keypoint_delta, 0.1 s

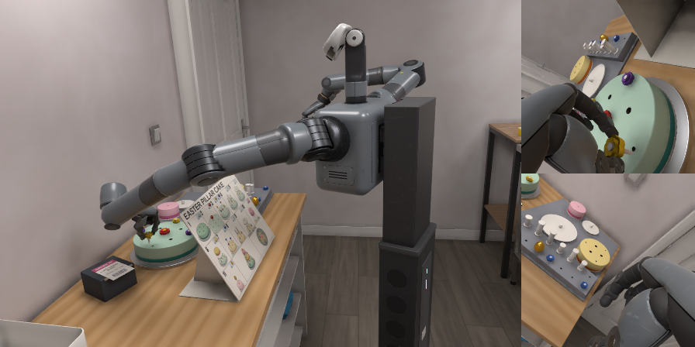R 209 350 1802, 1 100 0, -98 1 18, 22, tips 17 20 124, 26 73 125, 6 43 75, -13 40 67. L -421 541 1213, -17 96 24, -54 11 -84, 11, tips 16 -27 123, 25 -64 125, 6 -45 63, -14 -42 57. Base. Camera 671, -2 29 96, 100 8 0

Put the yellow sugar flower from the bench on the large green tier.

R500500499505499500496499502t500500500i500500500m500500500r500500500 L499505513504499510492501492t505484496i499514495m500500500r500500500 B500500500
